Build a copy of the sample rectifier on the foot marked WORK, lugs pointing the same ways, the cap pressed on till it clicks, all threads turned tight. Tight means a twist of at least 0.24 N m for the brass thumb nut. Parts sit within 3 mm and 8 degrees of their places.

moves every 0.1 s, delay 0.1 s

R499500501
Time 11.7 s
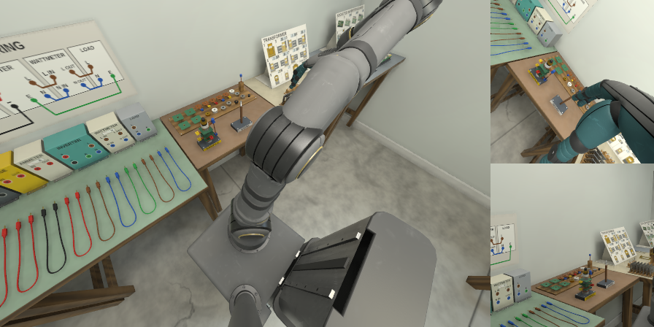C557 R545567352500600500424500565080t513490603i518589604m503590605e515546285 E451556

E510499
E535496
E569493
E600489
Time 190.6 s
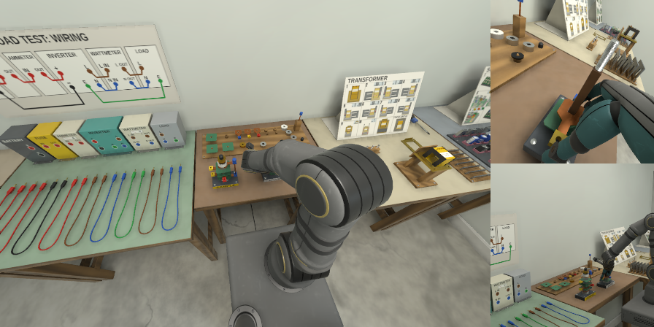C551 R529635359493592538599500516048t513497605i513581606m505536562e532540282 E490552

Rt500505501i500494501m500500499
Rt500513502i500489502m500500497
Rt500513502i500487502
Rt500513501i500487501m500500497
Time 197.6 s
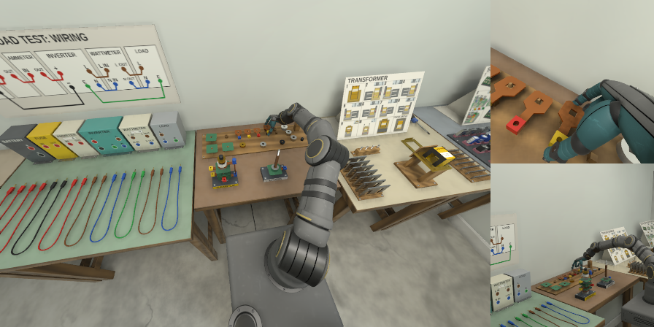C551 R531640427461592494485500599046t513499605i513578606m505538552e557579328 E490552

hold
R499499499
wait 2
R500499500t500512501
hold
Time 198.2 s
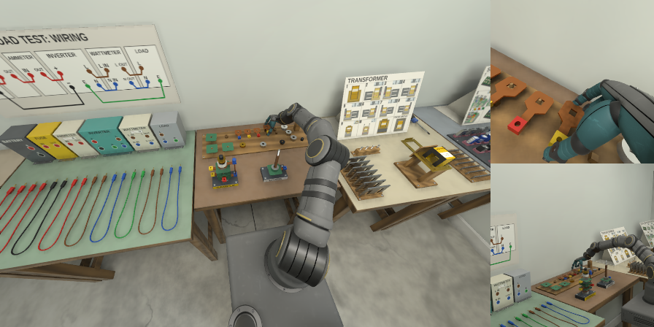C551 R531640427461592494485500599046t513499605i513578606m505538552e557579328 E490552

hold
R500503499
R499506499
R499510499
R499510500
R500507500
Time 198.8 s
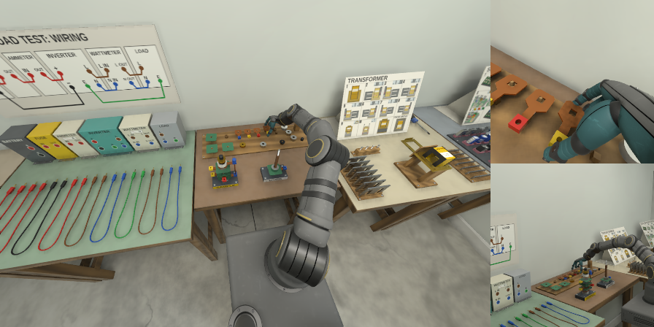C551 R530642427461592494485500599046t513499605i513578606m505538552e557580329 E490552

Rt499512501
hold
hold
R500500500t500509501i501490501
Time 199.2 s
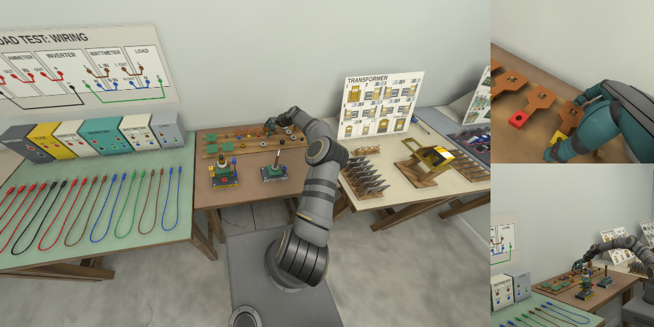C551 R530643427461592494485500599046t512499605i513578606m505538552e557580329 E490552

Rt500503500i500497500
Rt501499500i500501500
Rt501499500i500501500
Rt501498500i500502500
Rt500498500i500502500
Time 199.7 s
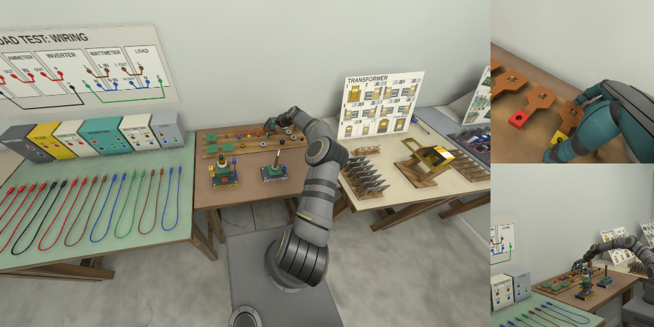C551 R530643427461592494485500599049t513497605i513581606m505538552e557580329 E490552

Rt500497500i500503500
hold
Rt500498500i500502500m500499504
Rt500498499i500502499m500498506
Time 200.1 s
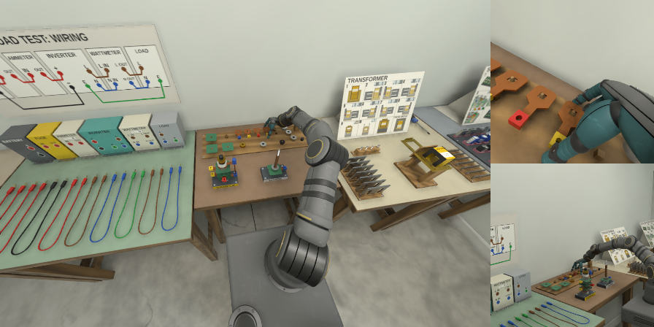C551 R530643427461592494485500599054t513494605i513584605m505538552e557580329 E490552

Ri500502499m500500506
Ri500503499m500500505
Rt500499500m500500504
hold
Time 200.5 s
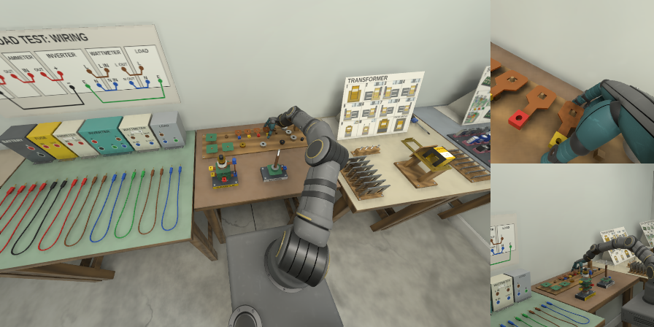C551 R530643427461592494485500599055t513492604i513583606m505537559e557580329 E490552

R500498500m500500502
R500489500
R500479500m500500501
R500472500
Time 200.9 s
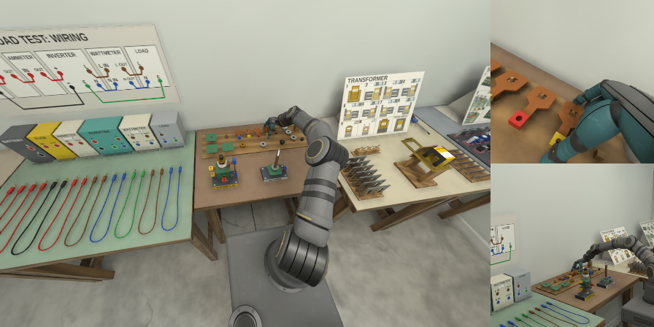C551 R530642427461592494485500599056t513492604i513585605m505537562e557579328 E490552

R500472499
R501480500
hold
hold
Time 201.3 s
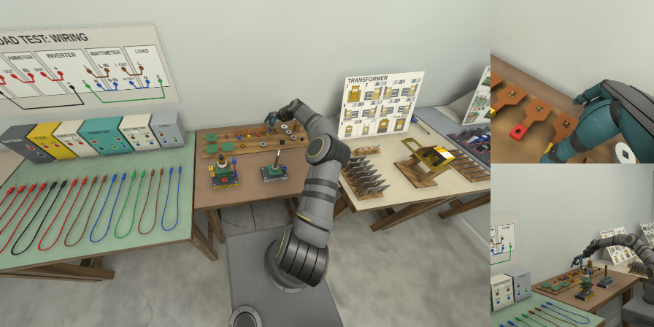C551 R530634427461592494485500599056t513492604i513585605m505537562e556576327 E490552

R500499500
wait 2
R501499490500495500500t500507500i500495500
R502498480500491500500t500513500i500490500
R503497468500485500500t500513500i500490500
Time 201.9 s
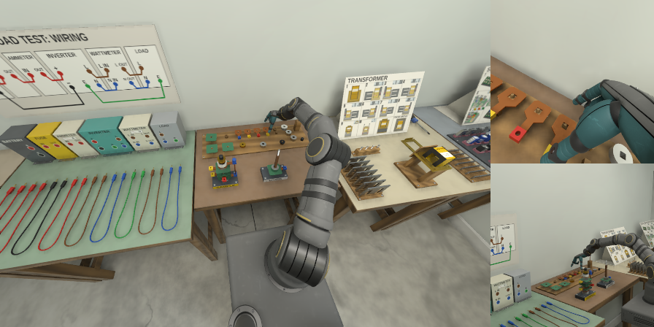C551 R530633426461592493483500599051t513495605i513581606m505537562e558575326 E490552

R503496460500481500500t500511500
R504495455500478500500t500505500i500494499
R504495452500477500500t500506500i500498499e524488478
R504495451500476500500i500496500e523490478
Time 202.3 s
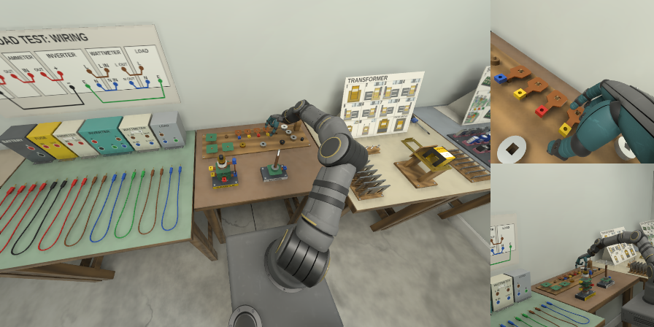C551 R532632413464592486463500593034t513508604i513571606m505537562e565570319 E490552

R504496451500476500500t500501500i500499500
R504495451499476500500t500505500i500494500m500500499
R504496451499476500500t499500500i500499500m500500501
R504495451499476500500t500505500i500495500m500500499
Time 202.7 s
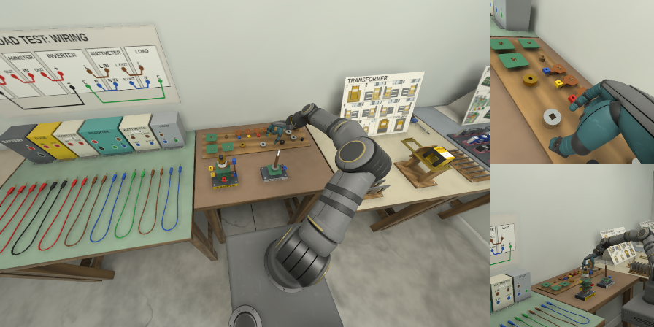C551 R533631396469592477440500580028t513511604i513568605m505537562e571566312 E490552

R505496451499476500500t500499500i499500500m500500501
R505496451499476500500i499500500
R505496450499476500500i500501500
R504496451499477501500t500499500
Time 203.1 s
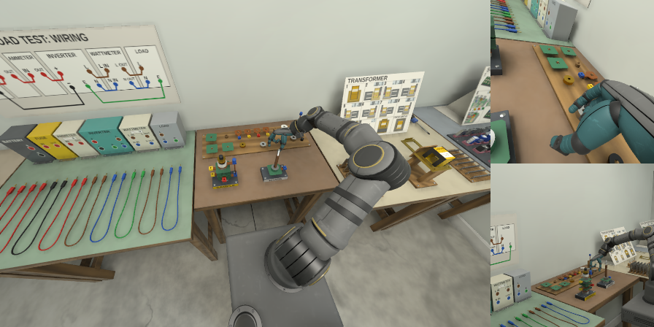C551 R535630380477592469421500561027t513512604i512567605m505537563e574563305 E490552

R504496453500478501500
R503497460499481500500
R503498469499485500500
R501499481499491500500
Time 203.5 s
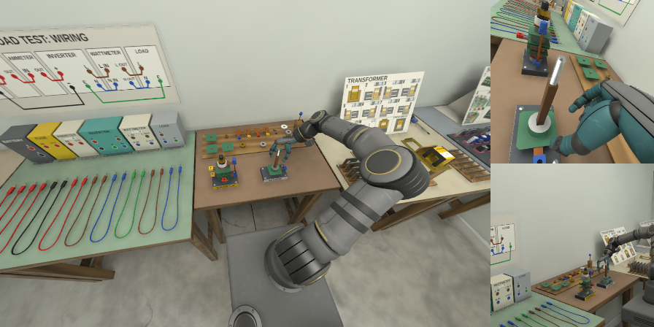C551 R537628365484592465409500541028t513511604i513567605m505537563e575560300 E490552

hold
hold
hold
hold
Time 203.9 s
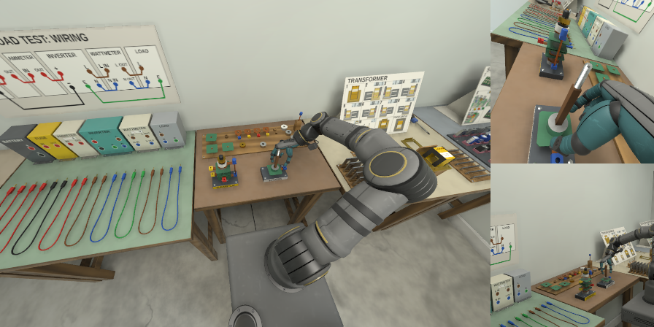C551 R537628361486592463406500535028t513511604i513567605m505537563e575559299 E490552

R494505498
R490511496
R489519496
R493522497
R497517499
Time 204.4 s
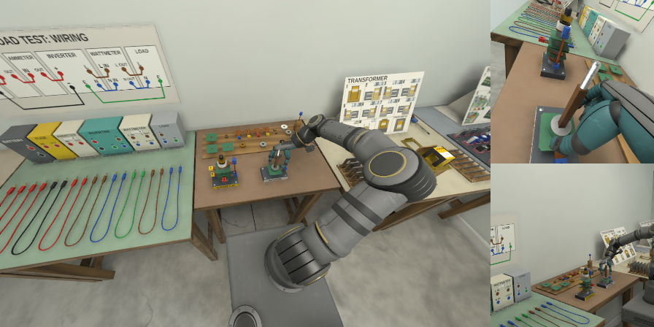C551 R534632360486592463407500535028t513511604i513567605m505537563e575560300 E490552

hold
hold
hold
hold
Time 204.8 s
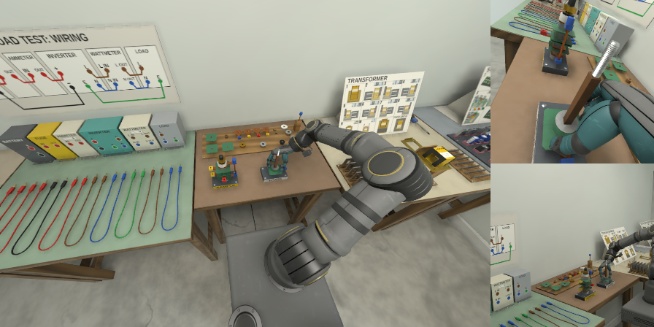C551 R534636360486592463407500536028t513511604i513567605m505537563e576561300 E490552

Rt500506500i500494500
Rt500511500i500489500
Rt500512500i500489500
R500500500500499500500t500504499i500496499m500500499
Rt500506498i501493498m500500498
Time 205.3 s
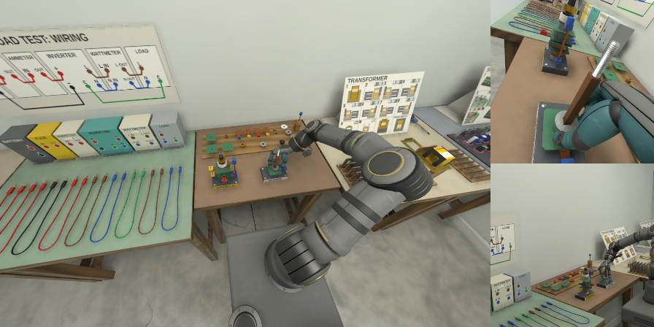C551 R534636360486592463406500535016t513519605i512559606m505537563e576561300 E490552

Rt501509497i502490497m500500497
Rt501509498
Rt501509499i501490498m500500497
hold
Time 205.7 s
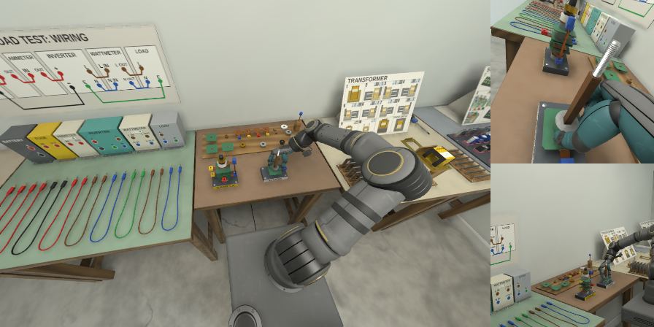C551 R534636360486592463406500535015t513520604i513559605m505537560e576561301 E490552

Rm500500497
Rt501509498
hold
Rm500500497
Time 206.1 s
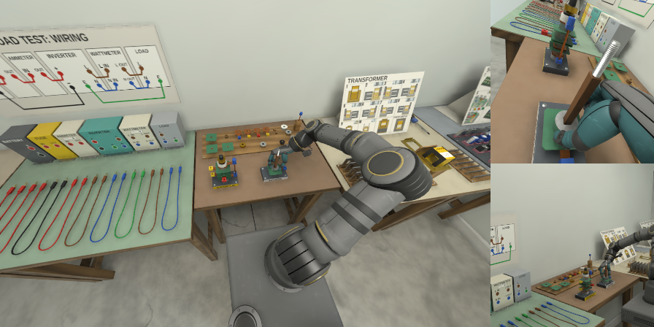C551 R534636360486592463406500535015t513520604i513559605m505537557e576561301 E490552

hold
R500499501
R500497501m500501498
hold
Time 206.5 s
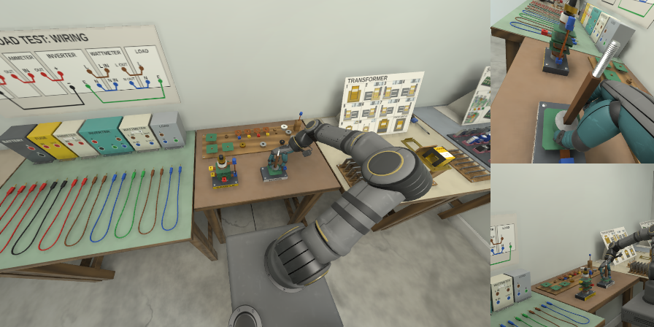C551 R534636360486592463406500535015t513520604i513559605m505537554e576561301 E490552

hold
R500499500
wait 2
R500494500
R500489500
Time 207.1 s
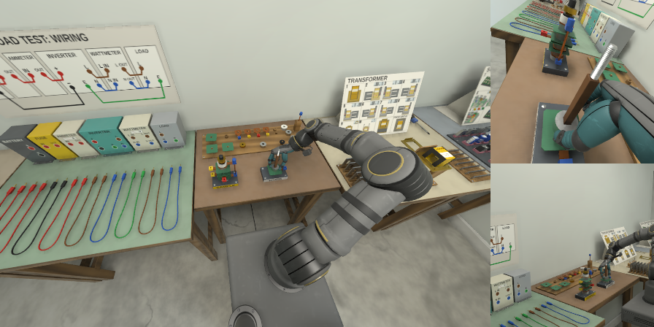C551 R534635360486592463406500535015t513520604i513559605m505538553e576561300 E490552

R500485500
R500483500
R500482500
R500482500e498495494
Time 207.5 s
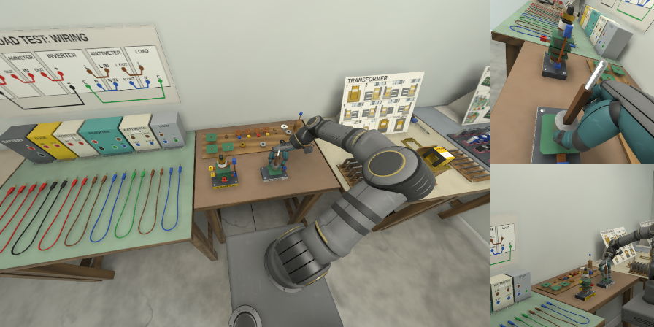C551 R534630360486592463406500535015t513520604i513559605m505538553e574559299 E490552

R500482500e499496494
R500482501
R500482501
R500482501
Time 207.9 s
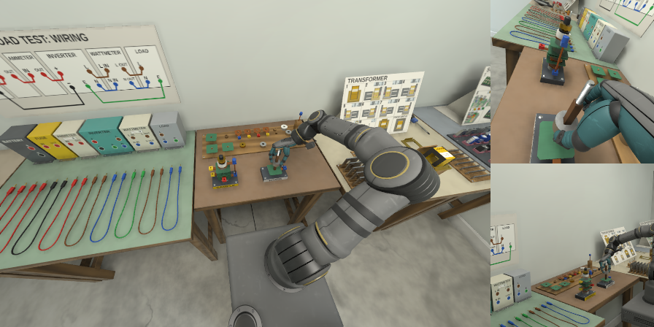C551 R534624360486592463406500535015t513520604i513559605m505538553e574557297 E490552

R500483500
R500482500
R500482500
R500482500
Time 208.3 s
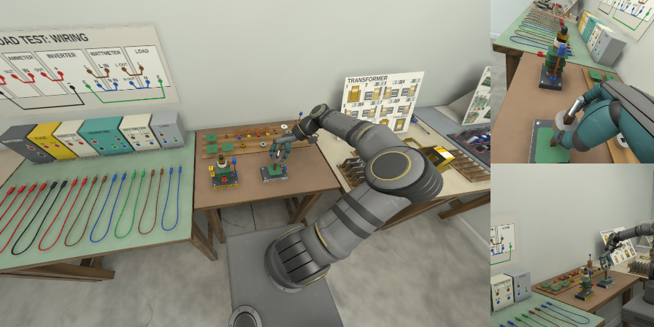C551 R534619360486592463406500535015t513520604i513559605m505538553e572555296 E490552

R500482500
R500482500
R500481501
R500479501
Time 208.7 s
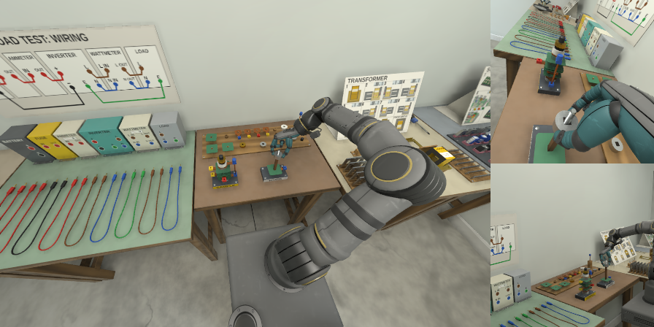C551 R534613360486592463406500535015t513520604i513559605m505538553e571554295 E490552

R500474501
R500470501500502500500
R501474507500508500500
R502482513500515500500
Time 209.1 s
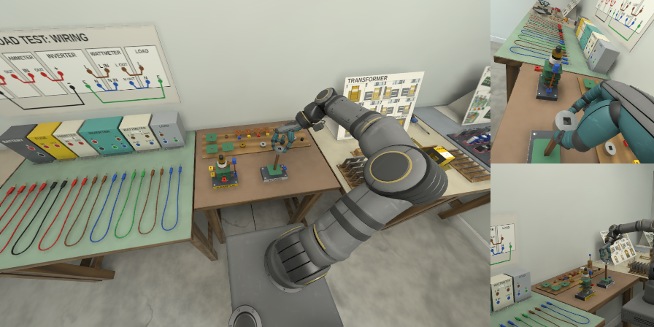C551 R534604360486592464407500536015t513520604i513559605m505538553e568552293 E490552

R503494519500521500500
R503502521500523500500
R503508523500524500500
R503510523500525500500
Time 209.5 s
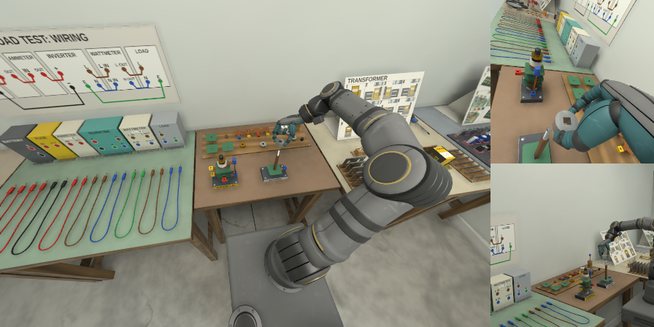C551 R534602366478592467417500556015t513520604i513559605m505538553e567550292 E490552

R503513524500525500500
R503514524500525500500
R503515524500525500500
R503516524500525500500
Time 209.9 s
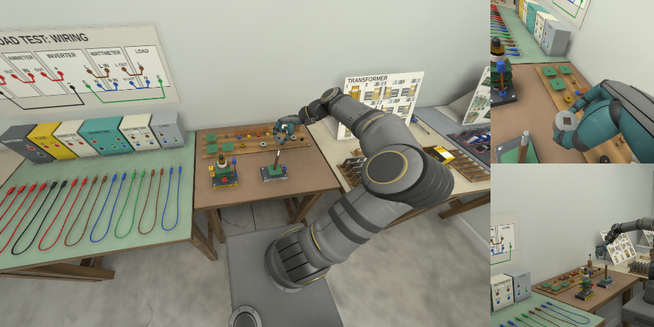C551 R535606374470592474436500577015t513520604i513559605m505538553e565549291 E490552

R502517524501525500500
R502518525501525500500
R503519525501525500500
R502520526500525500500
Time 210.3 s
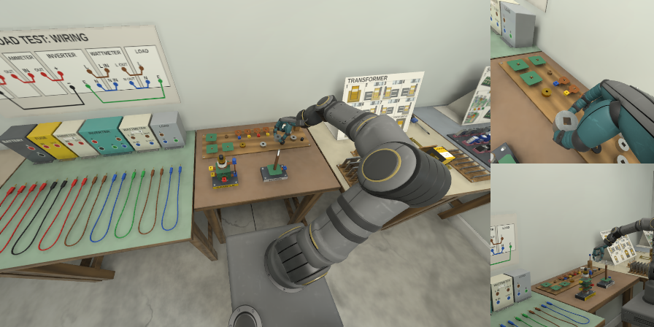C551 R535612383464592484460500592015t513520604i513559605m505538553e563548292 E490552

R502521526500525500500
R502522526500524499500
R502524526500524499500t500509498
R502526527501525499500
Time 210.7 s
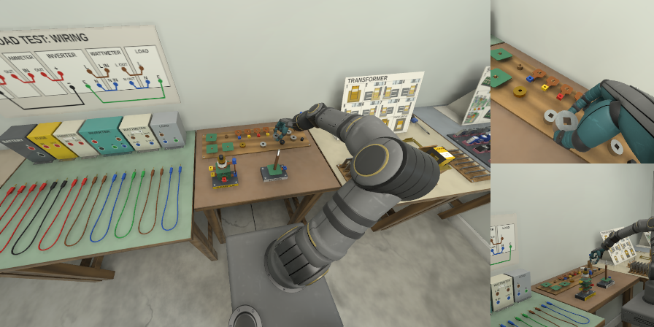C551 R536619391461592494487501599015t513520604i513559605m505538553e560549296 E490552

R502529526501525500500
R501531525501524500500
R501532521500522500500
R501531517500520499500
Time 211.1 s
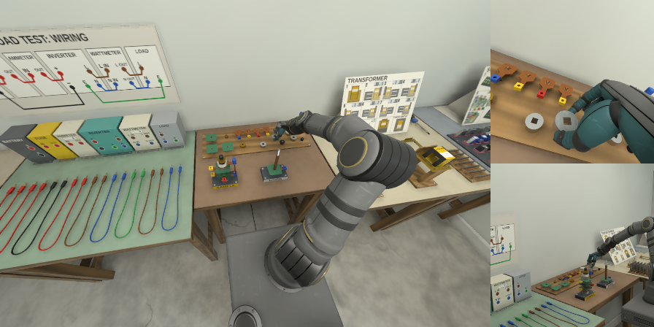C551 R537629400461592506515500599015t513520604i513559605m505538553e556550303 E490552

R501528512500517499500
R500523507500513499500
R500514503
R500507501
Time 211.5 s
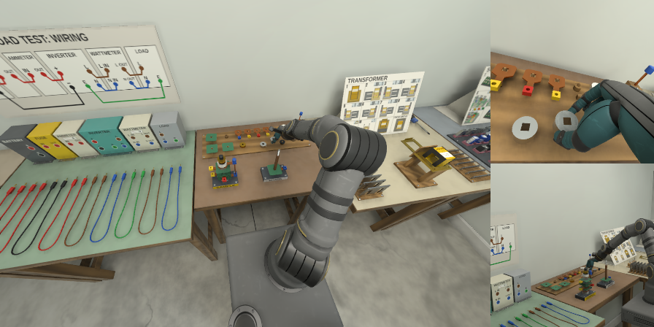C551 R537638404463592512533500595015t513520604i513559605m505538553e549552308 E490552

hold
hold
hold
R500504500
R500509500
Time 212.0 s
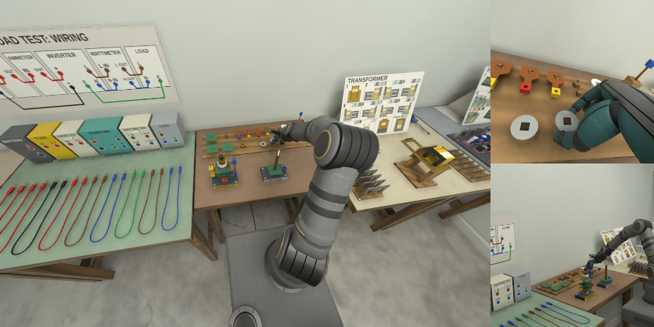C551 R537639405463592513534500594015t513520604i513559605m505538553e549552309 E490552

R500513500
R500513500
R500509500
hold
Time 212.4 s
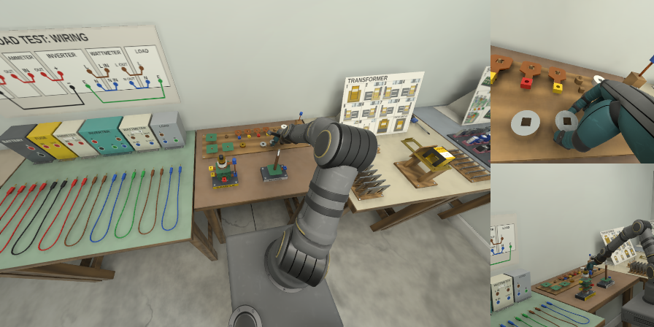C551 R537643405463592513534500594015t513520604i513559605m505538553e550553311 E490552

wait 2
Rt500507498i501492498
Rt500502500i500497500
Rt500499500i500501500
Rt500499500i500502500
Rt500498500i500502500
Rt500498500i500502500
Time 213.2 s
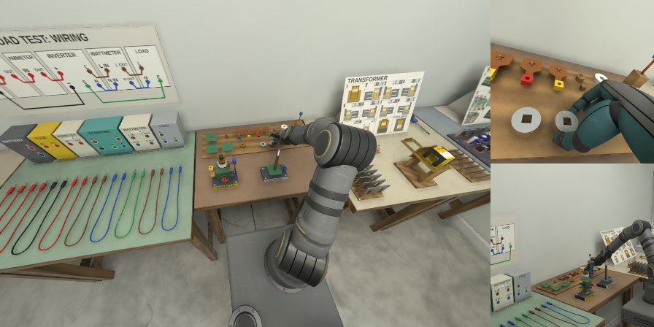C551 R537643404463592513534500594019t512517604i512561605m505538553e550554311 E490552

Rt500495500i500505500m500500501
Rt500494500i500506500m500499505
Rm500500505
Rm500500505
Rm500500505
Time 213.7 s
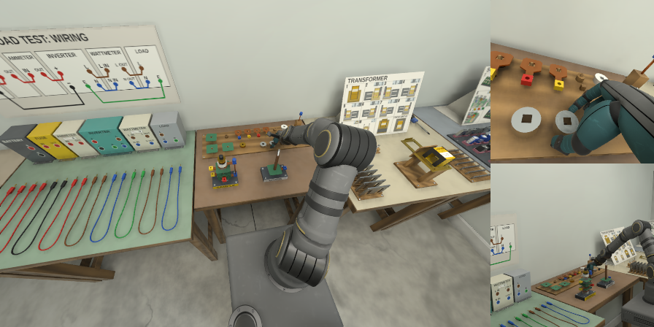C551 R537643404463592513534500594027t512512604i512566605m505537557e550554311 E490552

hold
Rm500499503
hold
hold
hold
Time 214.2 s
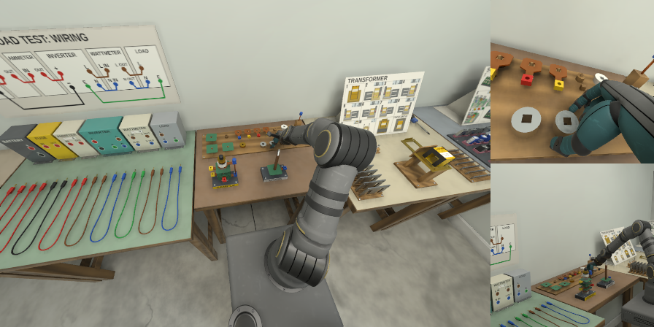C551 R537643404463592513534500594027t512511604i512567605m505536562e550554311 E490552

R500498500
R500489500
R500479500
R501472500
R500472501
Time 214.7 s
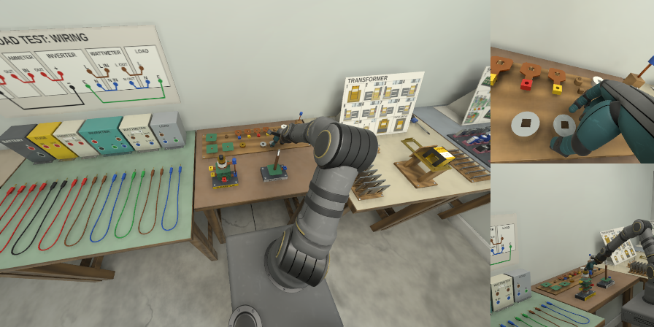C551 R537638404464592513534500594027t512511604i512567605m505536562e549551308 E490552

R500481500
R500490500
hold
hold
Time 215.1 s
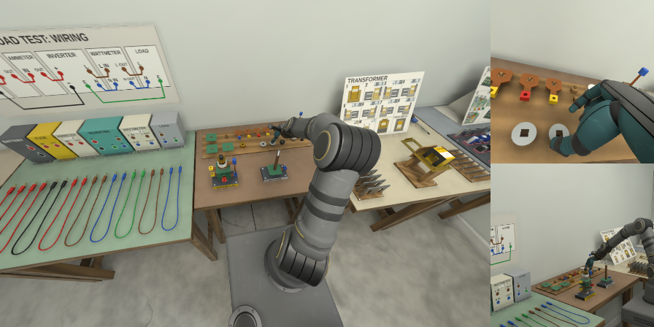C551 R537634404463592513534500594027t512511604i512567605m505536562e547550306 E490552

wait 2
Rt500498501i500504501
Rt500491501i500511501
Rt500484500i500517499
Rt501481499i501517498
Ri501512498
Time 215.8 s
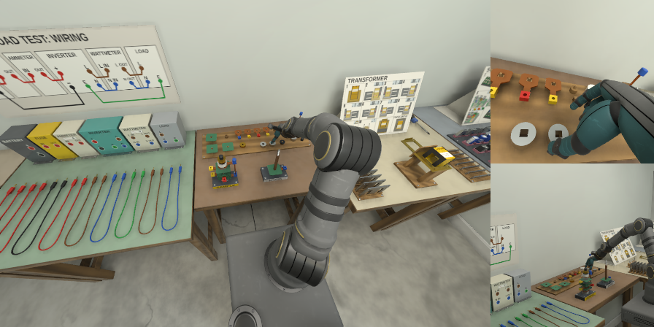C551 R537634404463592513534500594044t512501605i512580606m505536562e547550306 E490552

Rt500492498
Rt500497499
hold
R500499499t500507501i500498501
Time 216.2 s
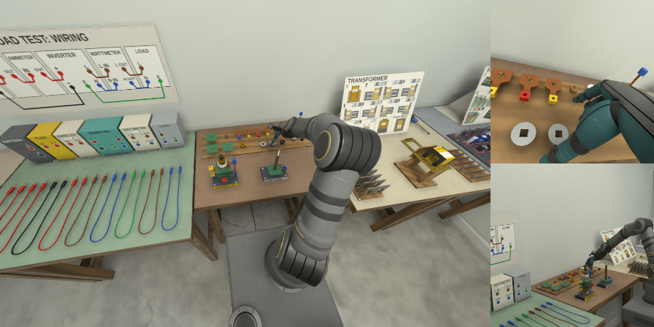C551 R537634404463592513534500594060t513490603i513589604m505536562e547550306 E490552

R501497489500499500500t500509499i500492501
R502495477500497500500t500509498i500489496
R505492461500493500500t500507495i500493498
R507490450500489500500t500505494i500495494
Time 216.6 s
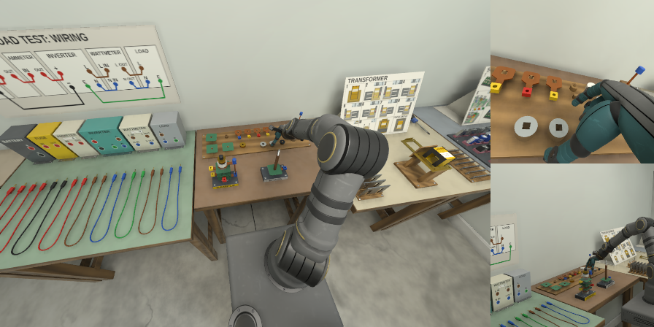C551 R537632398463592512532500595044t513500602i513578603m505536562e550547301 E490552

R509491445500485500500t500505498i500498500
R509493444500481500500t500511500i500488498m500500498
R507496446500478500500t500502499i500499499m500500501
R503499447500477501500t500508498i500493499m500500499
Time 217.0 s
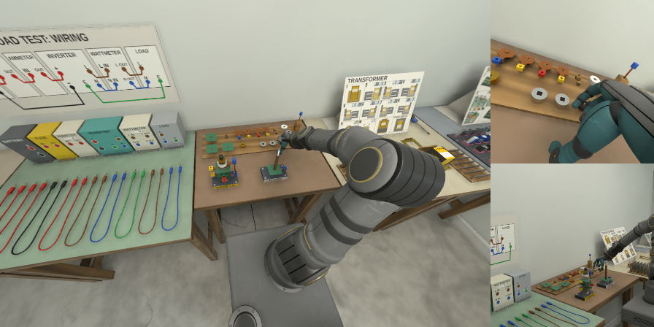C551 R540630380462592505513500599032t513508600i513570601m505536561e558545286 E490552

R496502448500478501500t501512496i501490498m500500498
R491505449500480501500t499495498i499504497m500500501
R487506456500483500500t500497501i500502500m500500501
R487505466500487500500t500492498i499506496
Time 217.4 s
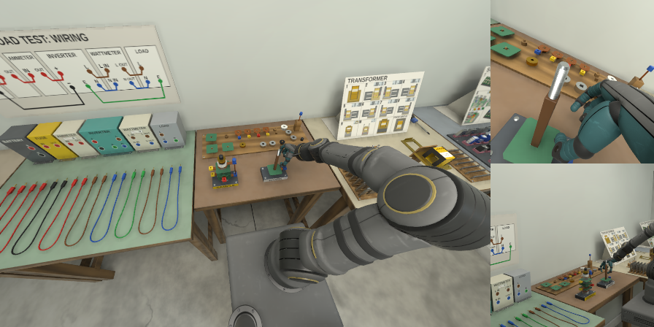C551 R538631363461592497491500600031t513509597i513570599m505536562e564545274 E490552

R491503480t500495498i500504498
Rt500495499i500504499
hold
hold
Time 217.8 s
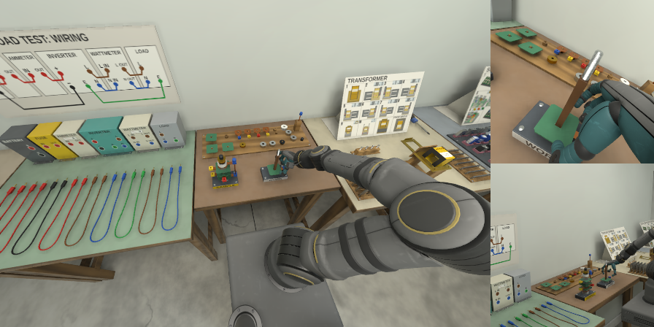C551 R536632358462592494484500599039t513504596i513575598m505536562e565546271 E490552

R500500500
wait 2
R495506504500498500500
R490512508500497500500
R490519508
R494522506500498500500
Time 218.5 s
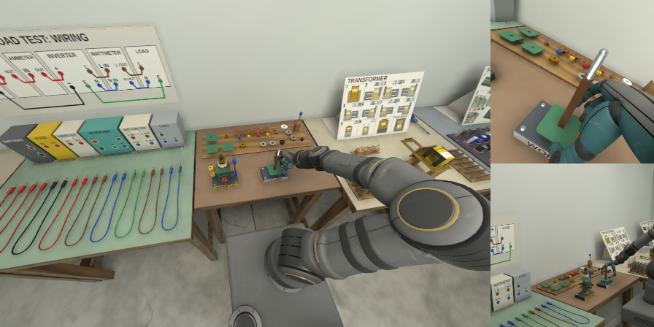C551 R534634359462592493482500598039t513503597i513575598m505536562e567547275 E490552

R497517503
R499510501
hold
hold
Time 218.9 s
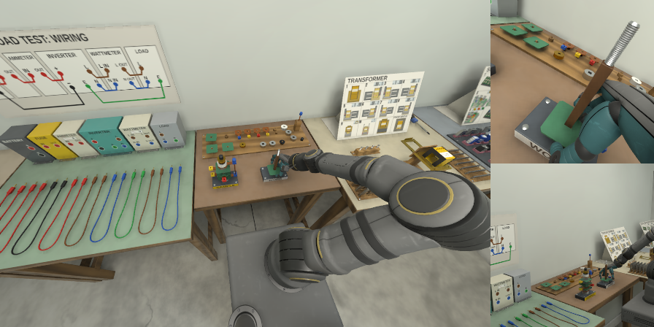C551 R533640360462592493481500598039t513503597i513575598m505536562e571549278 E490552

hold
Rt500503497i500497497
Rt500509494i500492494
Rt500507498i500495498
Rt500503501i500498501m500500499
Rt500502502i500499502m500500498
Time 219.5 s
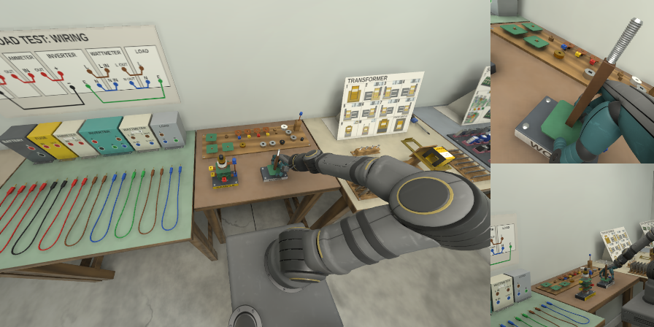C551 R533640360462592493481500598031t513509593i513570594m505536562e571549278 E490552

Rt500504499i500496498m500500497
Rt499505498i500495498
Rm500500497
hold
